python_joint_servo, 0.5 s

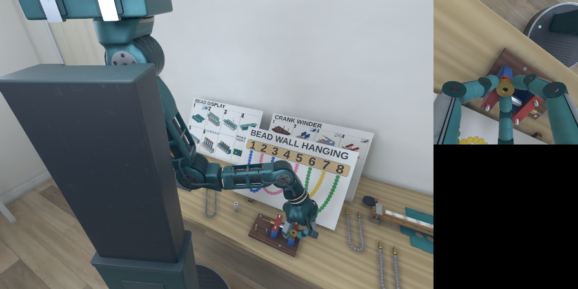R joints 92 12 89 -13 -63 -160, 40 -433 80, -1 1 -100, 34 94 0, 22, tips 0 -20 153, 17 10 153, -17 10 153. Torso joints 840. Base. Camera -426 -240 738, 83 10 -56, 10 -99 -3
arm.servo_j([1.608, 0.207, 1.545, -0.233, -1.096, -2.795])
arm.gripper.move(0.022)
arm.move_thumb(0.000, -0.020, 0.153)
arm.move_index(0.017, 0.010, 0.153)
arm.move_middle(-0.017, 0.010, 0.153)
torso.move(0.840)
base.move(0.000, 0.000, 0.000)

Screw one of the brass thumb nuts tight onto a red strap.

arm.servo_j([1.528, 0.275, 1.447, -0.572, -1.319, -2.162])
arm.gripper.move(0.003)
arm.move_thumb(0.000, 0.003, 0.141)
arm.move_index(-0.011, -0.006, 0.134)
arm.move_middle(0.012, -0.007, 0.134)
